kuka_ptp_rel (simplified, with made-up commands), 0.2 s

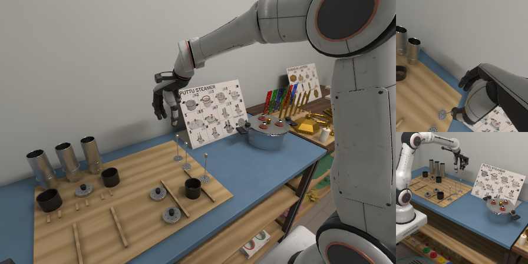R joints 0 16 94 -5 39 -20, 724 27 220, -1 -2 -100, 100 10 -1, 64, tips 21 24 177, 33 110 178, 9 109 178, -14 57 94, -31 55 85. Torso joints 527. Base. Camera 79 341 571, 70 -51 -50, -58 -82 2

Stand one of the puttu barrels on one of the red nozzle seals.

PTP_REL {A1 -4.10, A2 2.54, A3 -4.33, A4 -3.29, A5 1.95, A6 3.72}
GRIP(64.2)
